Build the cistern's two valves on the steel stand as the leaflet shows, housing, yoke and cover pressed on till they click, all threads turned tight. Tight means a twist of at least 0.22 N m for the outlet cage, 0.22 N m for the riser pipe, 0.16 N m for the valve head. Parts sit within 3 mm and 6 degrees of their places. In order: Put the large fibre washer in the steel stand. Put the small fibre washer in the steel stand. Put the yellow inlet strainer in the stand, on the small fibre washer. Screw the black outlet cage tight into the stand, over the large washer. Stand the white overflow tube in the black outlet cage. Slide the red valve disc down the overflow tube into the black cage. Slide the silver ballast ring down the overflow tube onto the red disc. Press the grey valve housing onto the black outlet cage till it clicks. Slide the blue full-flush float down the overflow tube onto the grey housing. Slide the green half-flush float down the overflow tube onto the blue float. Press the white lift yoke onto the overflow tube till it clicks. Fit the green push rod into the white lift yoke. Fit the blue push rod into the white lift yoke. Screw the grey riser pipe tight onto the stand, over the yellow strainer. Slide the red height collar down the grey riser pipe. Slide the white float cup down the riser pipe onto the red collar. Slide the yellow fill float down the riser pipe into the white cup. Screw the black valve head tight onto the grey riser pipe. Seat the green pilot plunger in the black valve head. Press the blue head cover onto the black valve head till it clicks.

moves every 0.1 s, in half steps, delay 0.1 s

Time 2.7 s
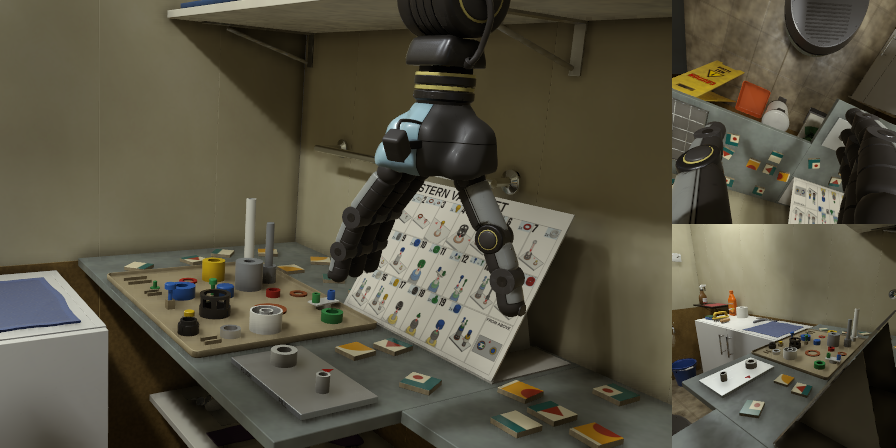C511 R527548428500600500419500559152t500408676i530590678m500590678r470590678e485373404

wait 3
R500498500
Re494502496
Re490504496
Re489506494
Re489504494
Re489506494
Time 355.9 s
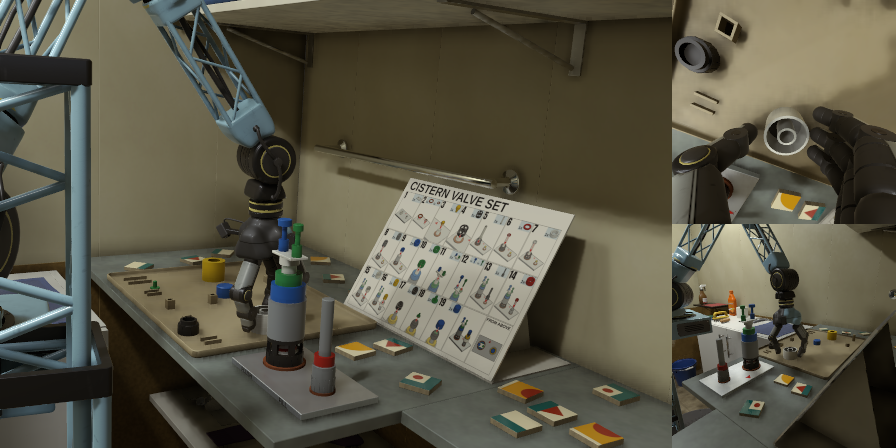C511 R475603556504600506551493586071t500452676i530546678m500546678r470546678e411446509

R500500500
Rt500504500i500497500m500496500r500497500
Rt500507500i500493500m500493500r500493500
Rt500510500i500490500m500490500r500490500
Rt500512500i500488500m500489500r500488500
Rt500508500i500494500m500493500r500494500
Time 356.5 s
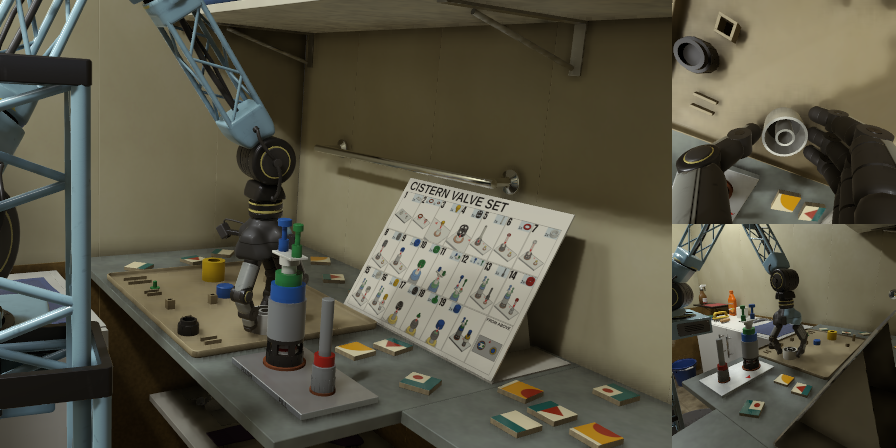C511 R475603556504600506551493586058t500458676i530539678m500539678r470539678e411446509

Rt500503499i500501500m500498499r500501500
Rt500507498i500500499m500494498r500500499
Rt500513497i500497499m500491498r500497499
Rt500512497
Rt500514497i500494499m500487498r500494499
Ri500495499m500484497r500495499
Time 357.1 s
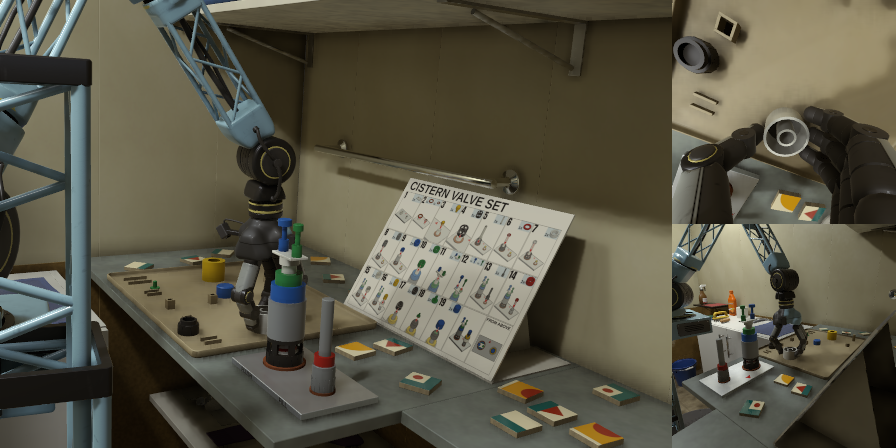C511 R475603556504600506551493586054t500463675i530533677m500541678r470533677e411446509

hold
Ri500497500m500483497r500497500
Rt500513497i500497500m500482497
R500490500
R502478499
R512460493e486486482
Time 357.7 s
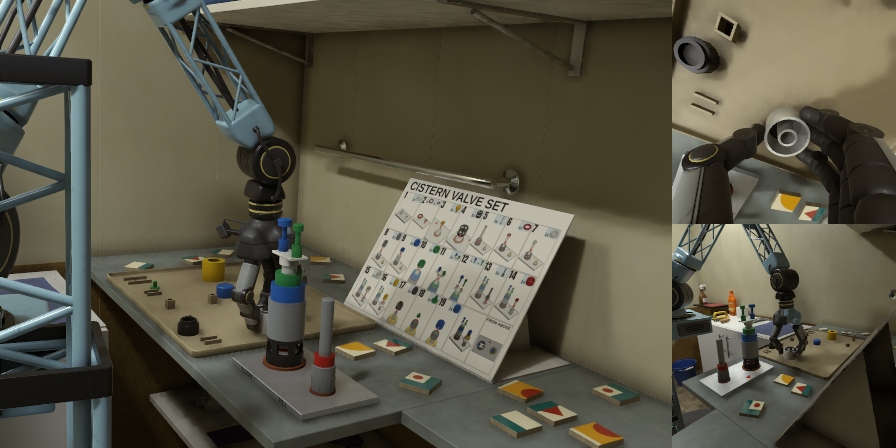C511 R475603556504600506551493586053t500464675i530528677m500541679r470528677e411446509

R527446487
R550438479
R570436471
R580438462498498501500
R582440457
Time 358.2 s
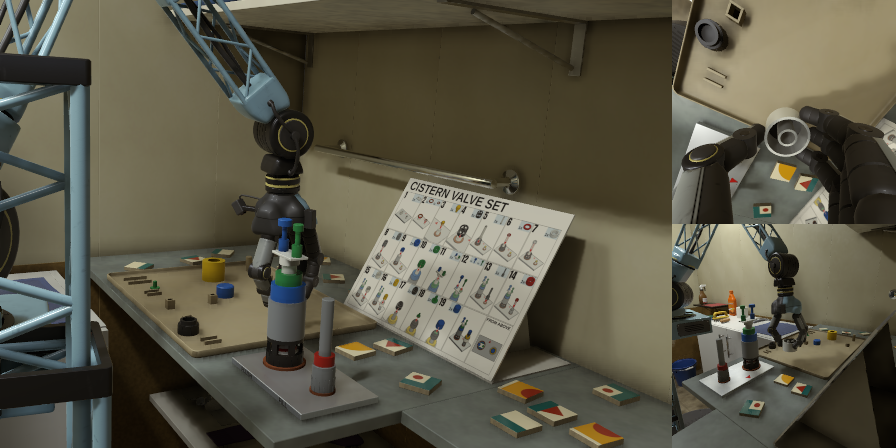C511 R484590552504600506551493586053t500464675i530528677m500541679r470528677e411442502

R578442448
R575444441
R565450427
R554456417
R541460407500502500500
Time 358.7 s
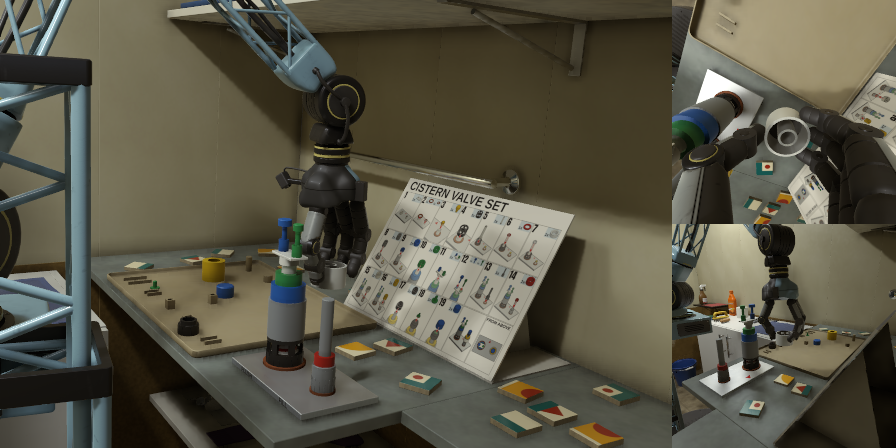C511 R503575539503600506550493586053t500464675i530528677m500541679r470528677e417438493

R530462401500504500500
R517468395500506500500
R508472395500506500500
R501478393497506499500
R499482394497508499500
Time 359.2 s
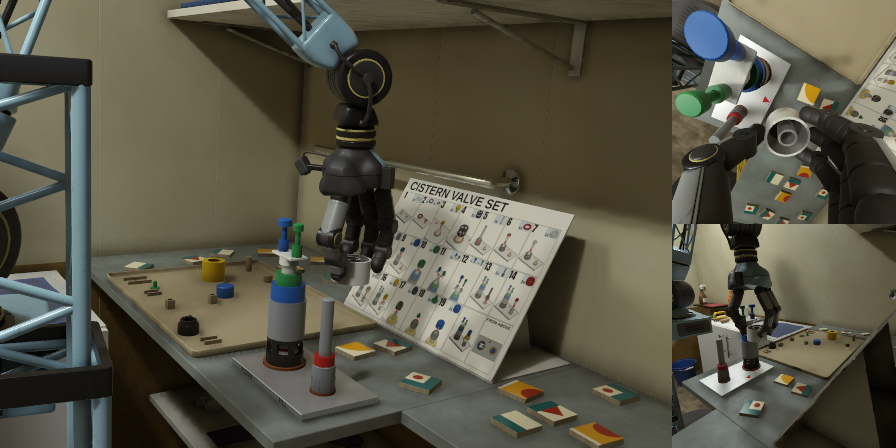C511 R510566514504600507553492585053t500464675i530528677m500541679r470528677e417433479

R496490402498508501500
R494494412500506500500
R494500429498504501500
R494502444498504501500
R496504465
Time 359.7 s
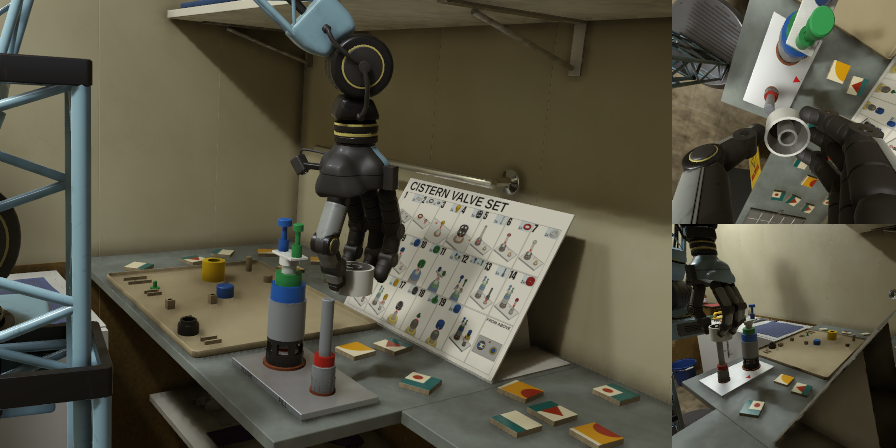C511 R510564492505600507557492582053t500464675i530528677m500541679r470528677e414429466

R498504479
R498502490
R500500496
hold
hold
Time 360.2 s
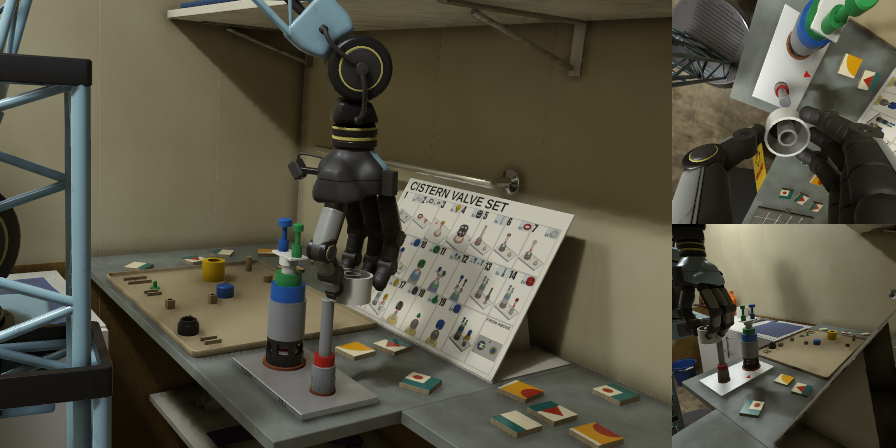C511 R509565484504600506558493581053t500464675i530528677m500541679r470528677e414428464

hold
hold
R499500498500502500500
hold
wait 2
R493500505
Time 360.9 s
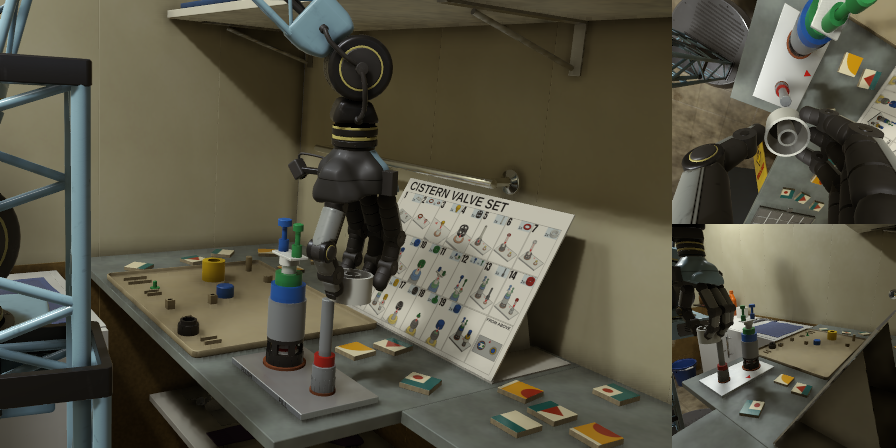C511 R509565484504600506559493580053t500464675i530528677m500541679r470528677e414428464

R487500510
R476500516501500497500
R469502519503498497500
R469504519
R476504516502500499500
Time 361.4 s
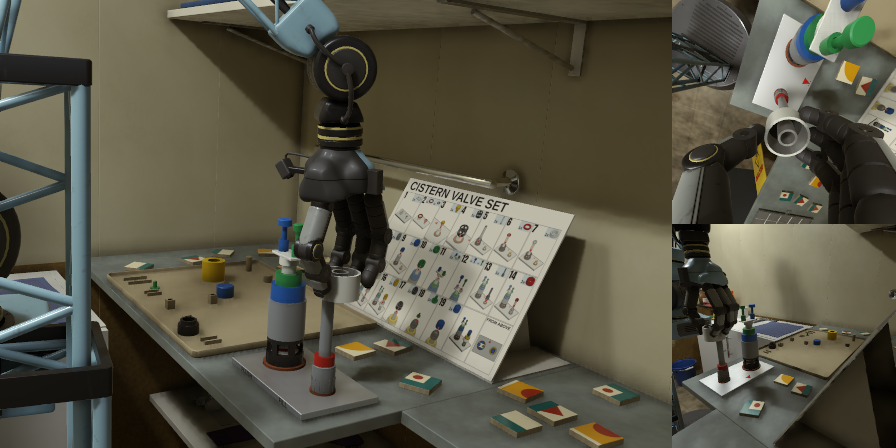C511 R504565488506600507558491581053t500464675i530528677m500541679r470528677e411427461

R487506510
R495508504502500499500
R500508500
R500508500
R498506501t500512498m500481496r500499500
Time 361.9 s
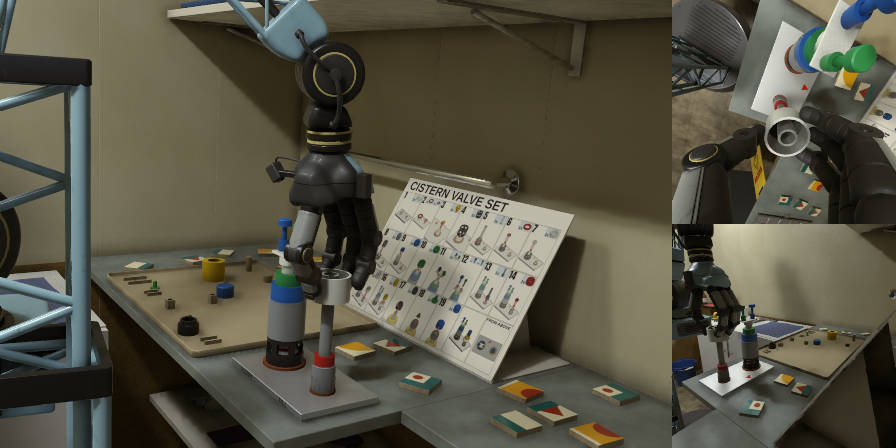C511 R502567489506600508558490581053t500464675i530528677m500541679r470528677e410427460

R498506501
hold
hold
hold
R499506498
R500516500
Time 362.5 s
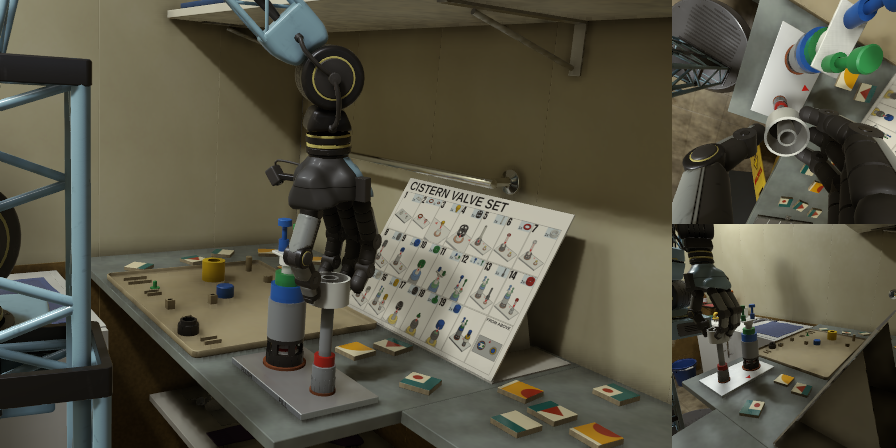C511 R502568489506600508559490580053t500464676i530528677m500541679r470527677e410427461

R500534500
R500548500
R500560500
R500562500
R499554498
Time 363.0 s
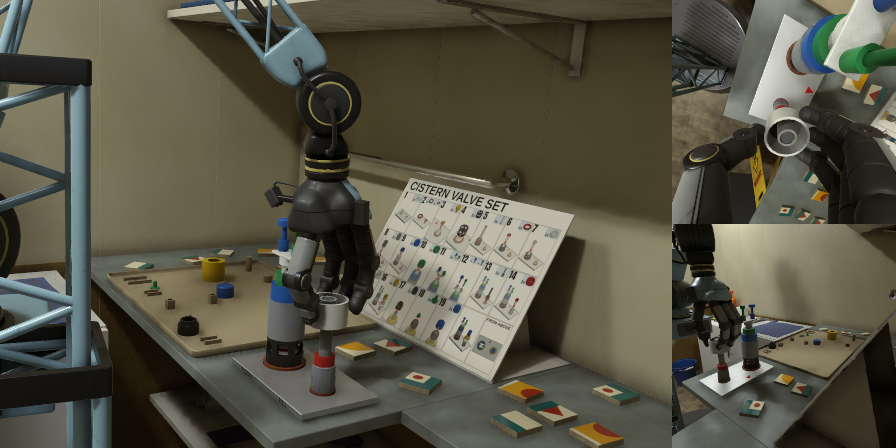C511 R502575489506600508559490581053t500464676i530528677m500541679r470527677e415429468

R499542498
R500528500
R500518500
R500508500
hold
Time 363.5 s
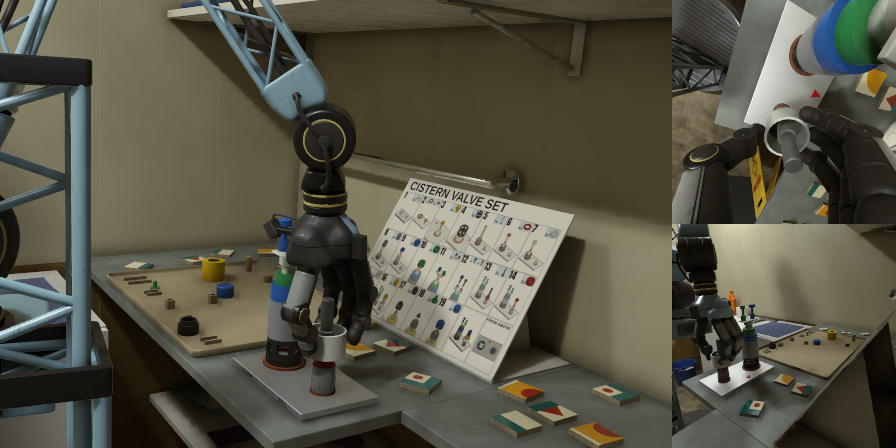C511 R502587489506600508558490581053t500464676i530528677m500541679r470527677e421432474

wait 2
Rt500506499m500491499
Rt500501500i500499500m500499500
Rt500499500i500501500m500501500r500501500
hold
Rt500499500i500502500m500501500r500502500
Rt500499500i500502500r500502500
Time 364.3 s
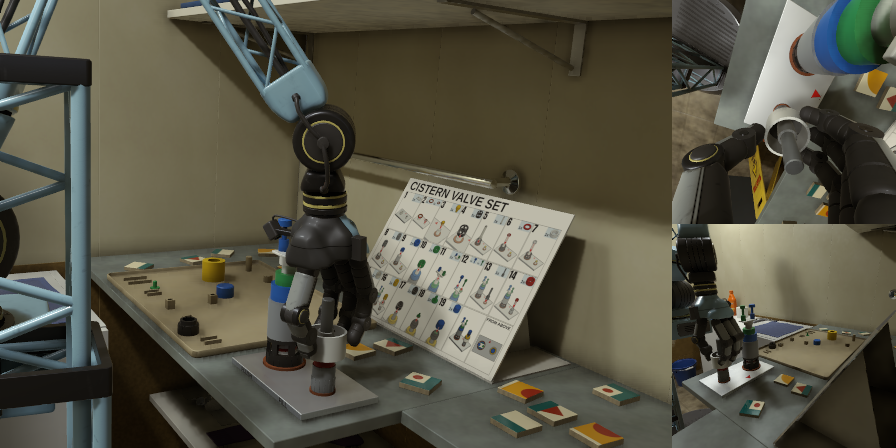C511 R502587489506600508558490580057t500463676i530529677m500543679r470528677e422432474

Rt500495500i500506500m500504500r500506500
Rt500490500i500513501m500508500r500513501
Ri500513501m500508499r500514501
Ri500510501m500504499r500511501
Rt500497500m500500499
Rt500499500m500498500
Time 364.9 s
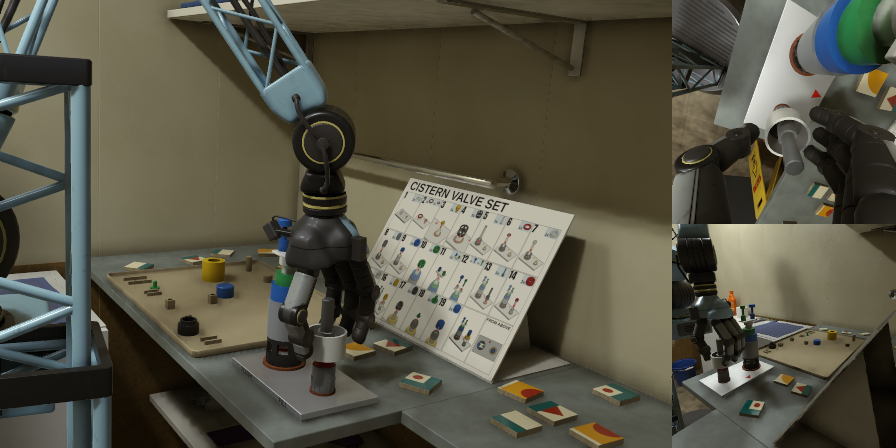C511 R502587489506600508559490580074t500454676i530543678m500551678r470542678e422432474

Rm500497500
Rm500497500
Rm500497500
Rm500497500
hold
R500498500
R500490500
R500478500t500502500i500498500m500498500r500498500
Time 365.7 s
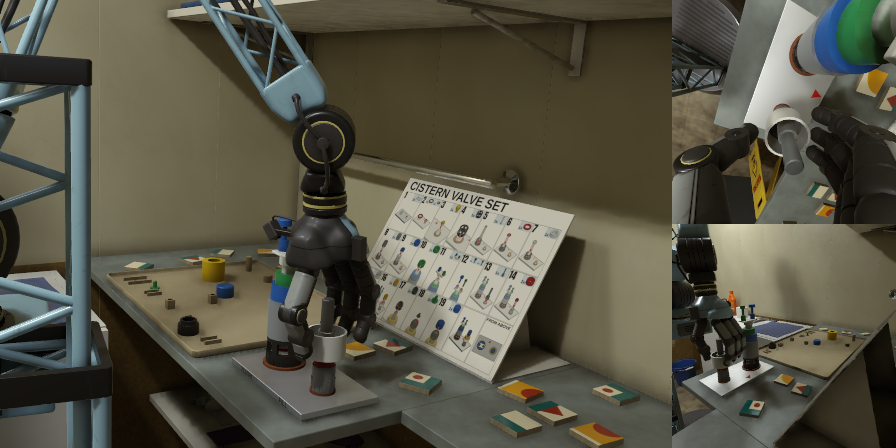C511 R502587489506600508559490580069t500453676i530544678m500546678r470544678e422432474

R498460501t500501500i500499500m500499500r500499500
R497444503500502500500t500505500i500498500m500498500r500498500
R491436519500508500500t500501500
R479438539498514501500t500502500
R467446566498520501500t500507499i500495500m500495500r500495500
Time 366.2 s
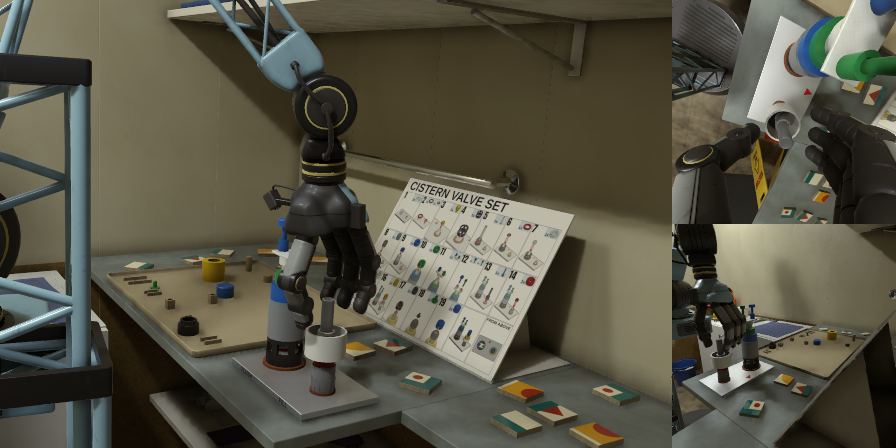C511 R501577491507599508560490579065t500456676i530543678m500544678r470543678e414429467

R457456585498526501500t500501500i500499500m500499500r500499500
R449468595498528501500m500499500
R446478598501526502500
R441490598501524502500t500498500
R443500597501522502500
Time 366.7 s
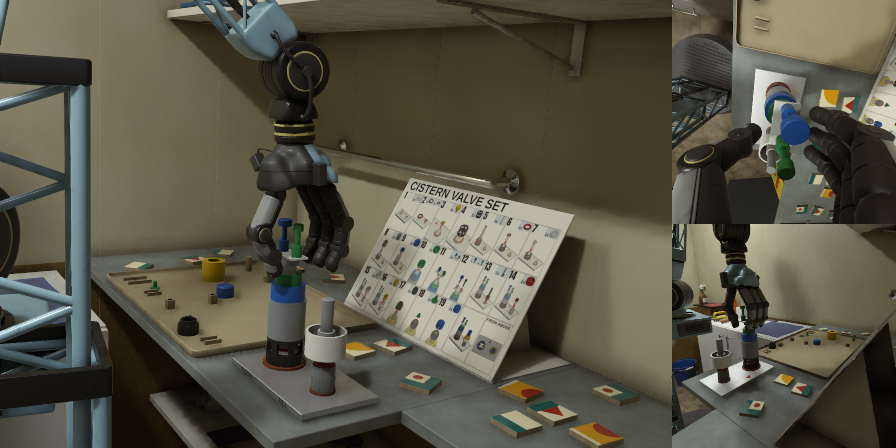C511 R489566513507600505577491563061t500457676i530541678m500542678r470541678e405427463

R444508599500522500500
R446514600500522500500e480512556
R449516601501520502500e478516566
R452518602501520502500
R456520603503520501500
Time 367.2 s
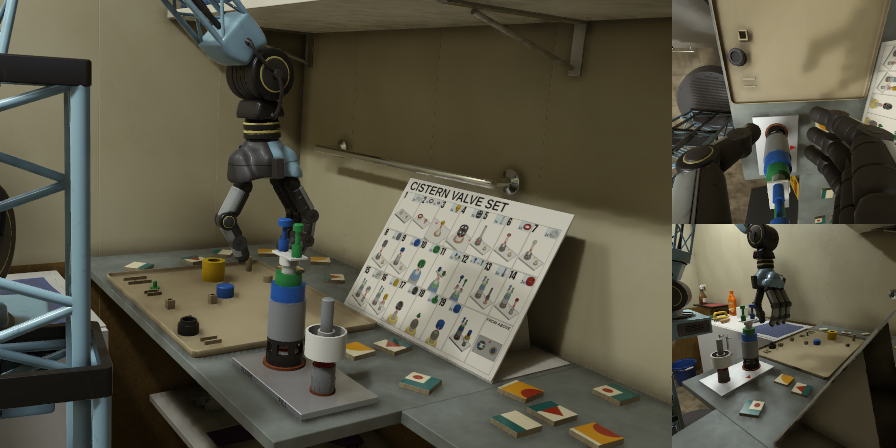C511 R474569539508600503588492547062t500456676i530542678m500542678r470541678e400429475

R459522604503520501500
R460524606503520501500
R461524605500520500500
R461524605500520500500
R461524603502520499500
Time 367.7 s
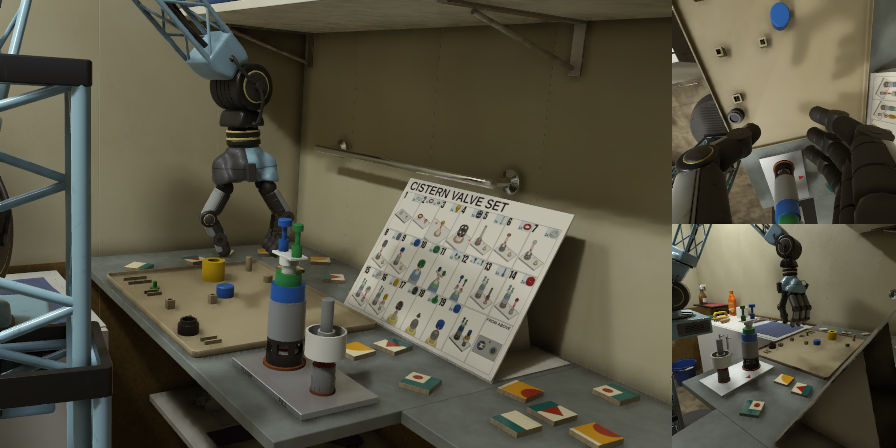C511 R464574565508600501595492530062t500456676i530542678m500542678r470541678e394436495

R461526603503520501500
R461526603503520501500
R461524605503520501500
R461524605502520499500
R461524603502518499500
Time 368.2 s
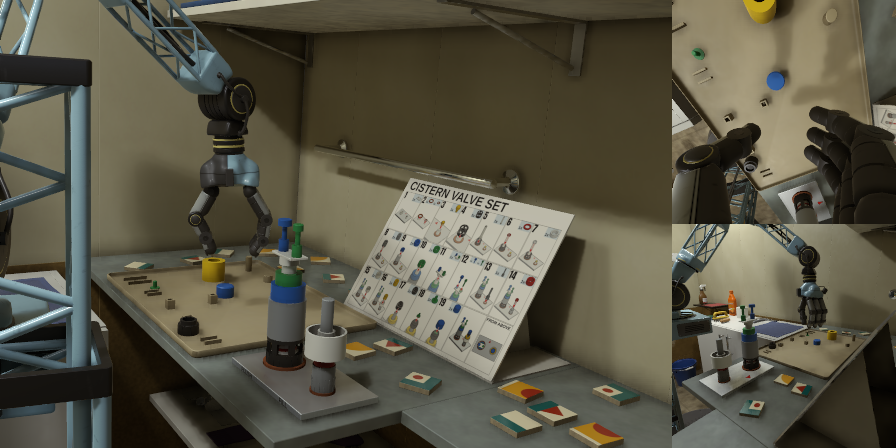C511 R453581591508600500599492513062t500456676i530542678m500542678r470541678e387448514

R461526603502518499500
R463526604503520501500
R462524602503520501500
R464524595501518502500
R468520585502516499500
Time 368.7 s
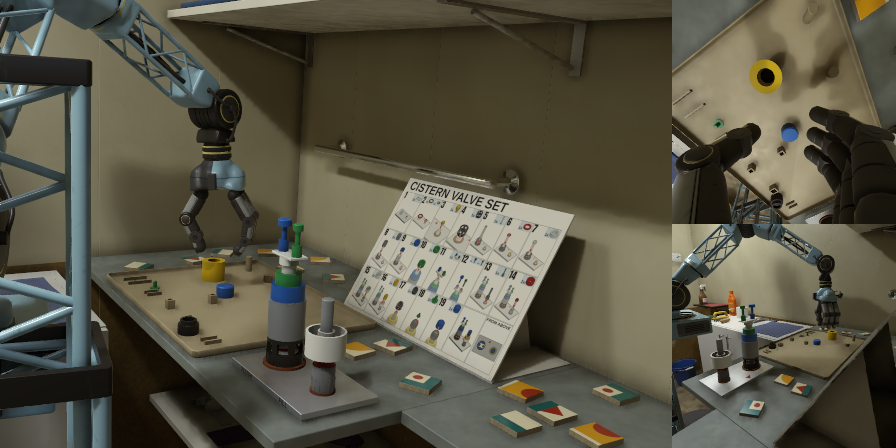C511 R443587618507600499600492495062t500456676i530542678m500542678r470541678e382463531

R475518569502514499500
R479512554503510501500
R487508536503506501500
R495504524503504501500
R498502510
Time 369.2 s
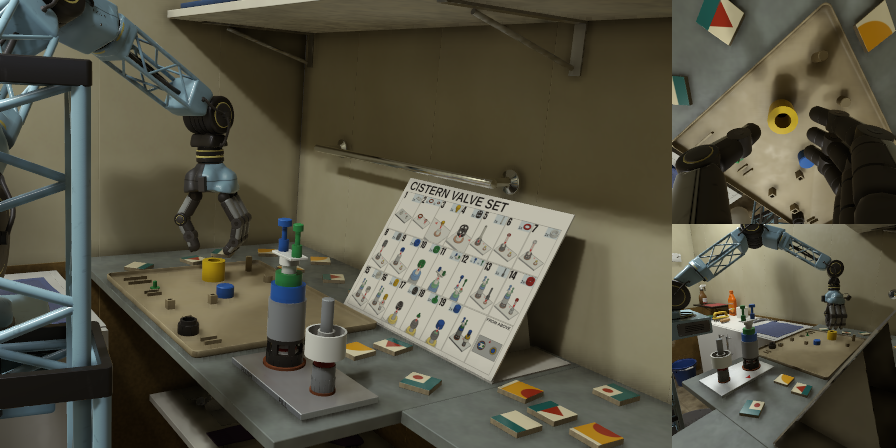C511 R438590632507600498599493486062t500456676i530542678m500542678r470541678e380475541

hold
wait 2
R500500500
hold
hold
R500506500
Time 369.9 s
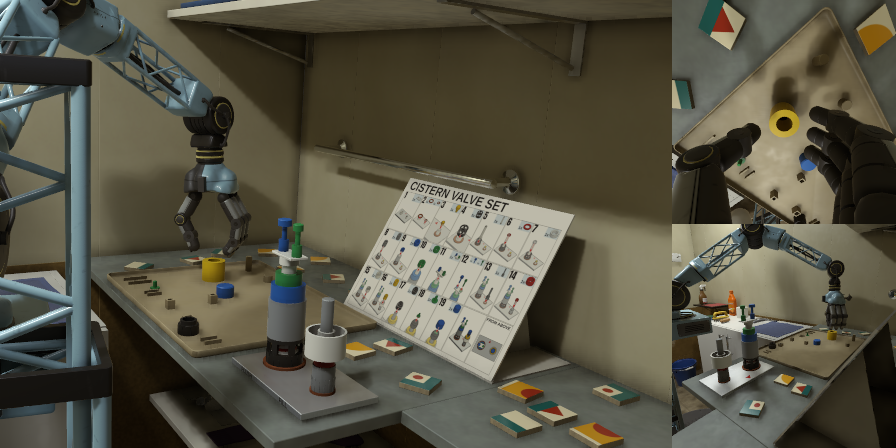C511 R437591633507600499599493485062t500456676i530542678m500542678r470541678e380476542

R500512500
R501522497
R501528497
R499530498
R500526500
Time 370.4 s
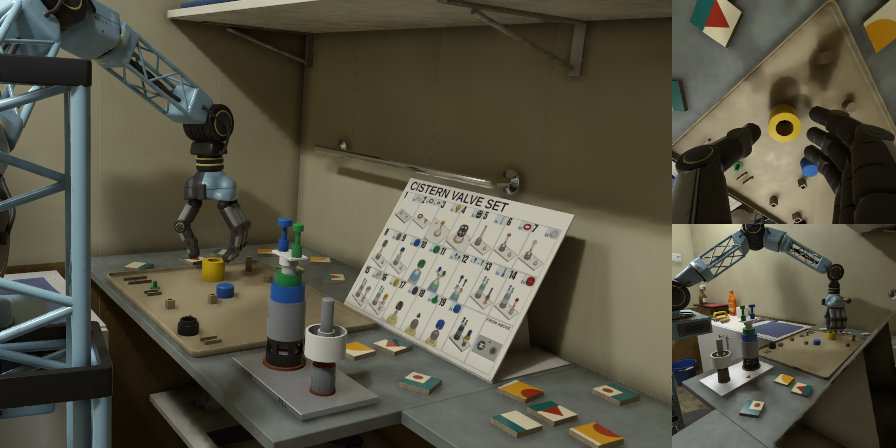C511 R437595633507600499599493485062t500456676i530542678m500542678r470541678e380477543

R500518500
R500510500
hold
R500502500
R500500500t500502500i500498500m500498500r500498500
Rt500505500i500495500m500495500r500495500
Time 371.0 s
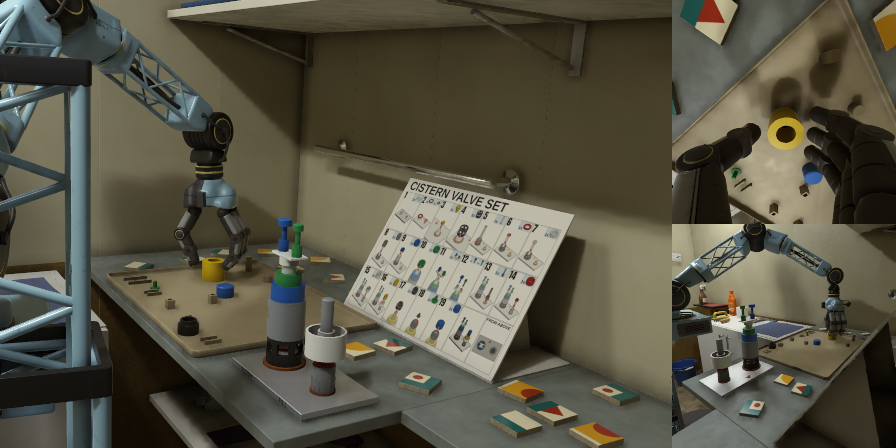C511 R437599633507600499599493485062t500456676i530542678m500542678r470541678e380479544

Rt500509500i500491500m500491500r500491500
Rt500511500i500489500m500489500r500489500
Rt500512500i500488500m500488500r500488500
Rt500502500i500499500m500499500r500499500
Rt500505498i500501499m500497498r500501499
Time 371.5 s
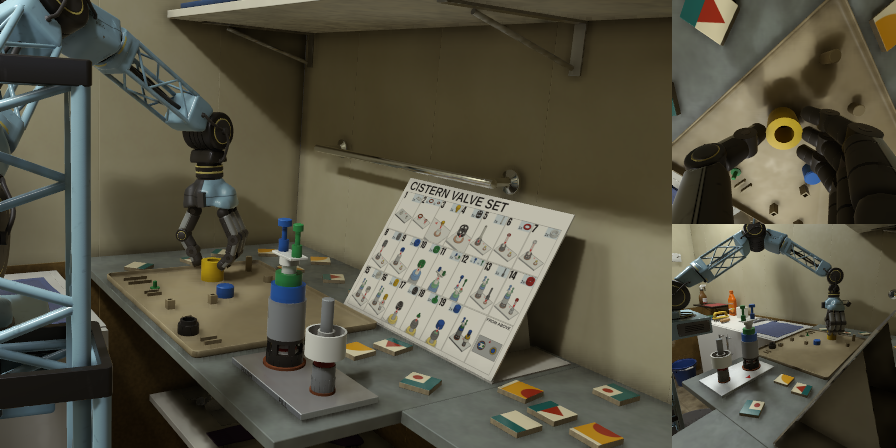C511 R437599633507600499599493485046t500465676i530529678m500534679r470529678e380479544

Rt500509497i500500499m500494498r500500499
Rt500510497i500497499m500493498
Rt500511497i500495499m500490498r500495499
Rm500489498
Rt500509498m500488498
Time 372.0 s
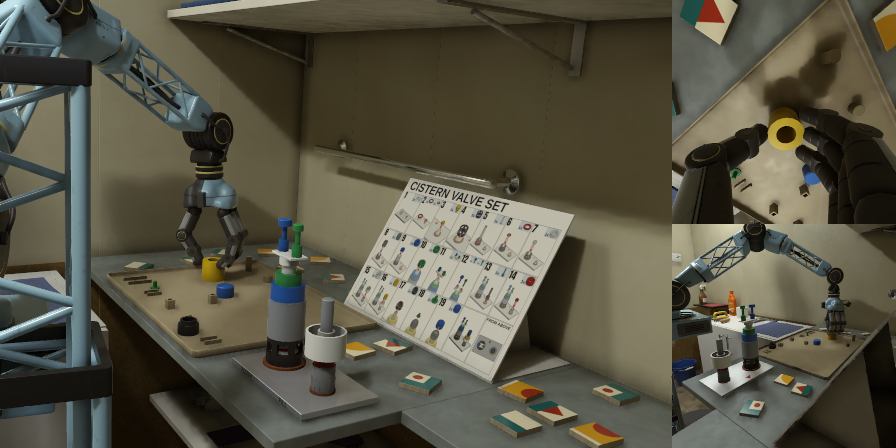C511 R437599633507600499599493485045t500468675i530527677m500536678r470528677e380479544

Ri500498500m500487498r500498500
hold
R500494500t500509498m500486497
R500486500
R505472491
R512458476e494472481
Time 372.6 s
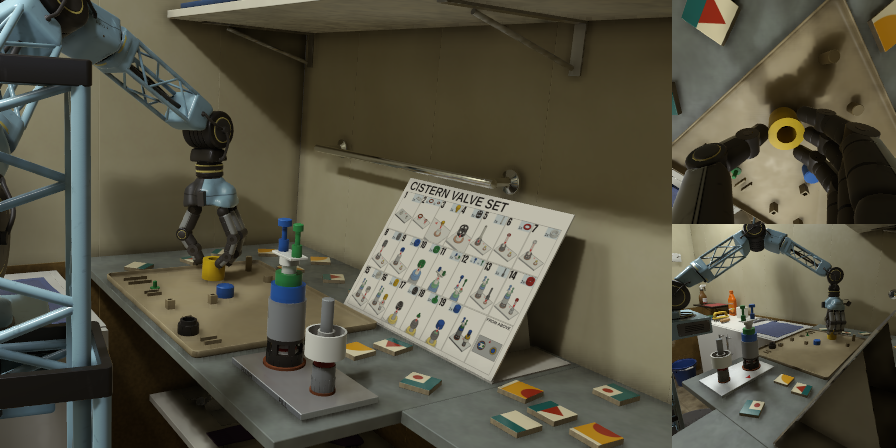C511 R437598633507600499599493485045t500468675i530525677m500536679r470525677e380478543

R524448453
R534446432
R542450418
R546452412
R546454407
